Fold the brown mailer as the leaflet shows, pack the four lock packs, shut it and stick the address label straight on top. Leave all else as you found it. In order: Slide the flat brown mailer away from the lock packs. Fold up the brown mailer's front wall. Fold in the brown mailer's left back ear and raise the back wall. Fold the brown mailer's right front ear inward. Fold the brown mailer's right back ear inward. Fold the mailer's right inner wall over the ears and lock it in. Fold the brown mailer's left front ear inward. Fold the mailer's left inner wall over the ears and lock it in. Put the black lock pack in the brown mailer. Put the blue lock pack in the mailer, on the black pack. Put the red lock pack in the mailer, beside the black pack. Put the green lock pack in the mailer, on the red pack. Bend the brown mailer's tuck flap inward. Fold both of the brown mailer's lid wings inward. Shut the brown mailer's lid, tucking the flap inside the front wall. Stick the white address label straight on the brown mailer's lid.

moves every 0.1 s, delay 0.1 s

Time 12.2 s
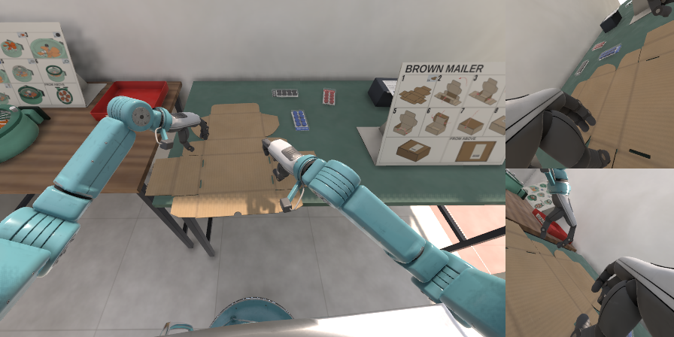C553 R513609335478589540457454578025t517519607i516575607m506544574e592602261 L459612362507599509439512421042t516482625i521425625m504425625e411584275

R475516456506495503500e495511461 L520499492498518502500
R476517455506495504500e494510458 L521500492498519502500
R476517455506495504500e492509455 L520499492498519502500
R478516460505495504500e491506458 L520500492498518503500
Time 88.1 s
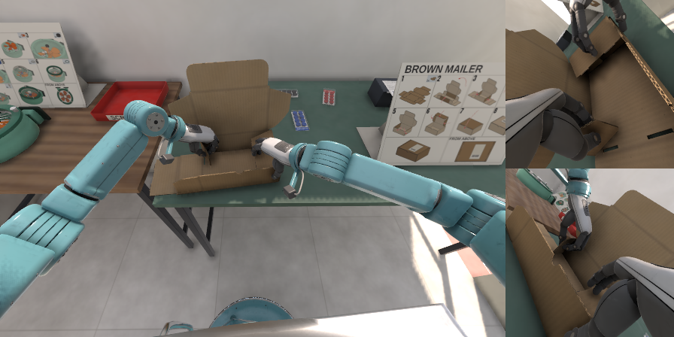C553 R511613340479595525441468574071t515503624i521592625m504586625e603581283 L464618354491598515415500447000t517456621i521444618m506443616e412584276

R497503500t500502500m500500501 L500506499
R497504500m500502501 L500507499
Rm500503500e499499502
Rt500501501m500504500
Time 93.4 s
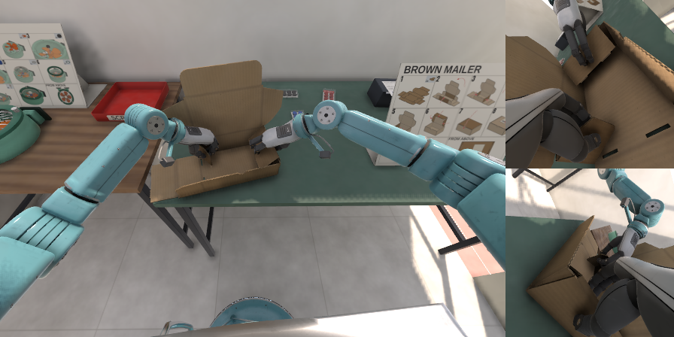C552 R514615358480589542402486483039t514526624i521579625m504581624e597570295 L463619354491598515415500447000t516457621i521443618m506445615e412585276

hold
hold
R501511496
R503510489e509499496 L503505499
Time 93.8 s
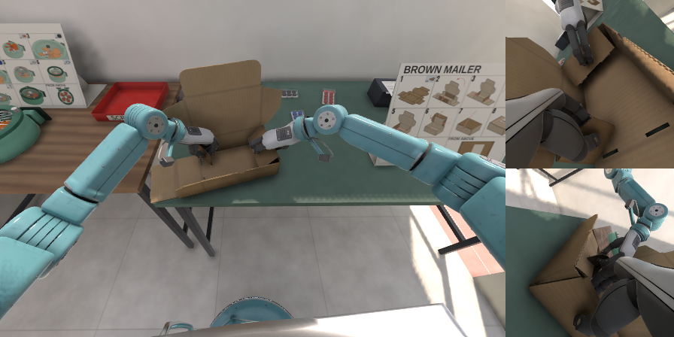C552 R514615357480587545403487482039t513526623i520580625m504580624e598571294 L463619354491598515415500447000t516457621i521443618m506445615e412585276

R504510483
R505509480
R505509480
R505508482t503512497i502486499
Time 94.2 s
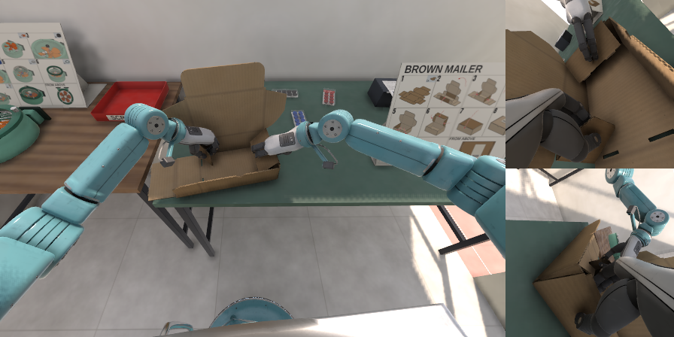C552 R515615351480587545402486483037t514529623i519582625m504580624e603569291 L464618354491598515415500447000t517457621i521443618m506445615e412585276

R504508487
Rt501509498i502485499
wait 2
Rt500509498i502483498 Lt498509501i499496500m501495500
Lt497514503m501496499
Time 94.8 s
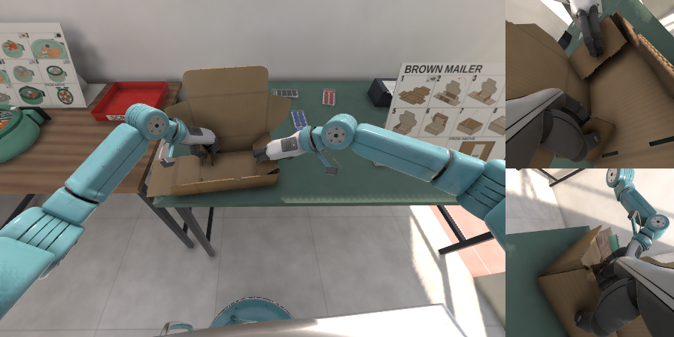C552 R516615348480587545402486483036t515530623i519583625m504580624e605569290 L464618354491598515415500448000t517457621i521443618m506444615e412585276

Lt495519505i498491503m502493503
Rt499509498i503485499 Lt496519504i499491503m502492504
Lt496519502i500491503m501492504
R502508498 Lt496520500i500491502m499491503
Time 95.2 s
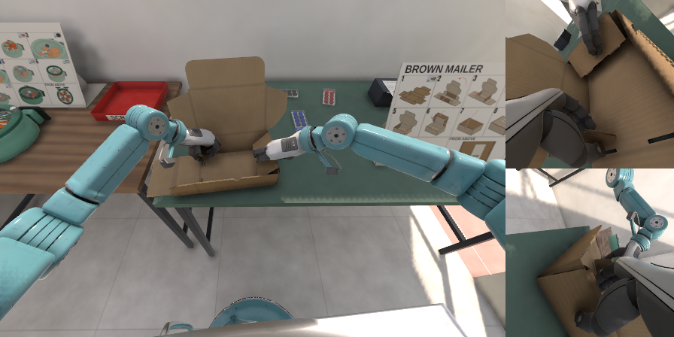C552 R516615348480587545402486483036t515530623i519582625m504580624e605569290 L464620353491599515415500447024t513475625i520435620m508437617e412585275

Lt496520499i500491502m499491503
Lt497520497i500491501m498491503
Lt498517497i501491501m498491502
Lt498514497i501491501m498491502
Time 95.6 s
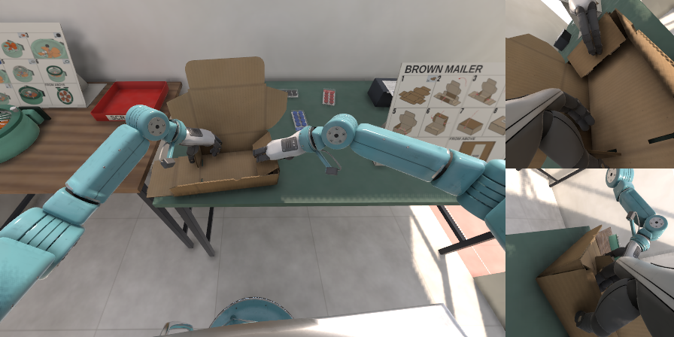C552 R516615348480587545402486483036t514530623i519582625m504580624e605569290 L464620353491599515415500447060t508500625i520424623m507425621e412585275

Lt499511497i501490500m499491502
Lt499511496i501490500m500491501
Lt499510496i501490500m500490501
Lt499508496i500490499m500490500
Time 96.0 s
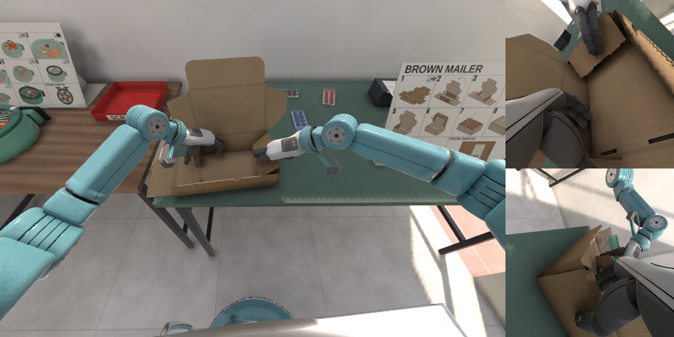C552 R516615348480587545402486483036t514530623i519583625m504580624e605569290 L464620353491599515415500447092t506518620i522409623m505412624e412585275

Rt498509498 Li500490498m500490500
L500501500i500490498m500490500
Li501490498m499490499
Li501491497m499490499
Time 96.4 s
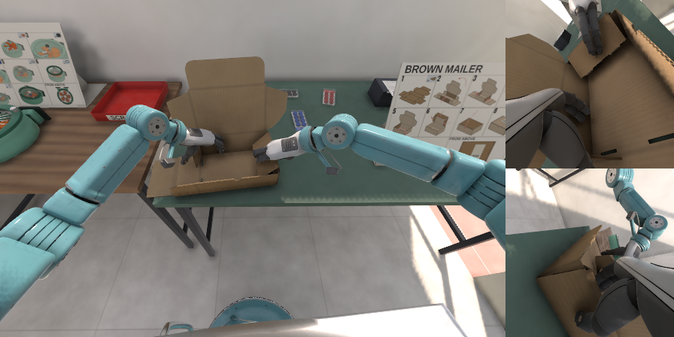C552 R516615348480587545402486483036t514530623i519583625m504580624e605569290 L464620353491599515415500447096t505524617i522396622m505399624e412585275

Li501491497m500490498
Lm500490498
Li500496499m500490497
L501490499499499500500i500497499m499490497
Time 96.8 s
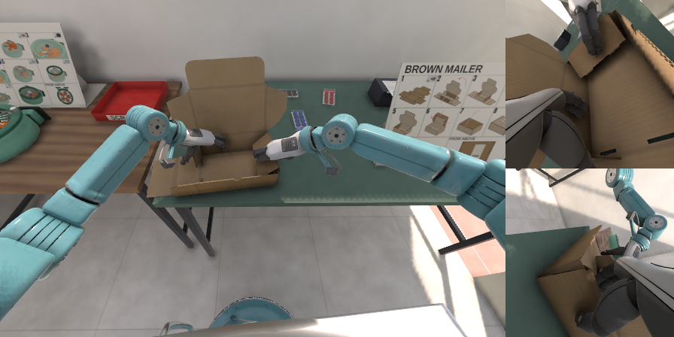C552 R516615348480587545402486483036t514530623i519583625m504580624e605569290 L464620353491599515415500447096t505524617i523387619m505389622e412585275

L502471496498497499500t500499500i500497499m498490497
L502457491497493497500t500499501i500497499m497491496
Rt497508497 L500456487497488495500t500498501m499496499
L499466485497485494500t500500501i500498499m501499501
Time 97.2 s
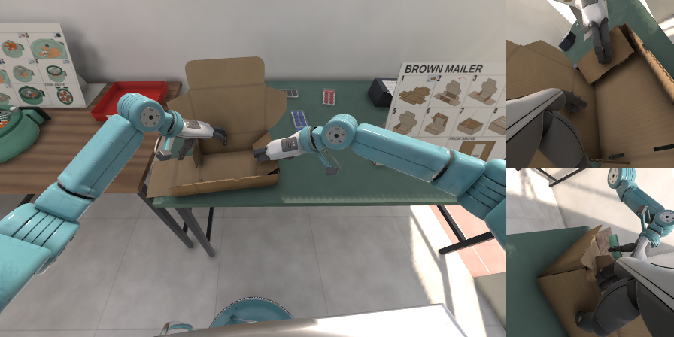C552 R516615348480587545402486483036t514530623i519583625m504580624e605569290 L465607350493599511419501442096t506522618i523383617m503376618e410582277

L500478485498483493500t500503499i500498500
L500489487499482493500m501500501
L500496489500482494500t499506497i500498499m500499501
L501498490501482495500t499506497i500495497m500498500
